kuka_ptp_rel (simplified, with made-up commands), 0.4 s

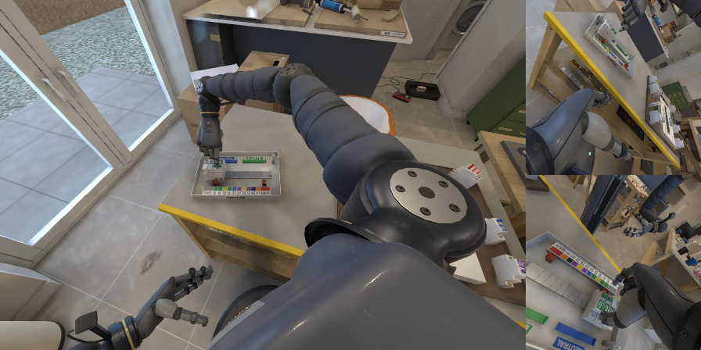R joints 87 32 -112 49 136 -92 -127, 564 -260 122, 0 2 -100, -73 68 1, 38, tips 15 10 124, 15 83 125, 6 43 74, -10 41 64, -22 40 58. L joints -20 19 -13 127 75 -76 35, 236 9 116, -60 -78 -18, -76 49 42, 96, tips 15 12 123, 21 -106 124, 4 -106 125, -13 -107 122, -28 -104 102. Torso joints 672. Base. Head -43 53. Camera 104 -51 636, 44 -41 -79, -68 -73 0

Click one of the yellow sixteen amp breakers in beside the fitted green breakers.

R: PTP_REL {A1 0.09, A2 0.15, A3 0.02, A4 0.21, A5 0.00, A6 0.02, A7 0.04}
R: GRIP(38.4)
R: SET_ring({ring_x 0.0, ring_y -1.0, ring_z 1.3})
R: SET_little({little_x -0.4, little_y -1.1, little_z 0.8})
L: PTP_REL {A1 -0.04, A2 -0.04, A3 -0.09, A4 0.08, A5 -0.15, A6 0.03, A7 0.05}
SET_base({forward -0.1, left 0.0, turn_left -0.59})
